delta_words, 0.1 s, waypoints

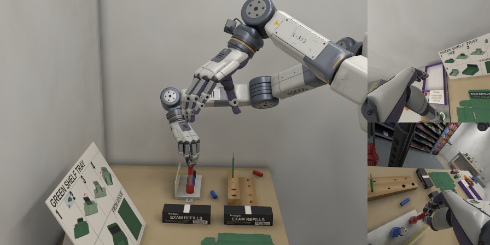R 20 588 1610, 0 100 0, 51 0 -86, 5, tips 15 36 125, 24 57 126, 7 55 126, -10 40 66, -22 39 60. L 59 267 1032, 0 100 0, 92 0 40, 96, tips 15 12 123, 21 -106 124, 4 -106 125, -13 -107 122, -28 -104 102. Base. Camera 718, 0 27 96, 100 0 0

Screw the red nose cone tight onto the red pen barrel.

R down 1 cw 3 close 4t501513496i499494498m500497498r500500497l501501498 L up 1 B500500500
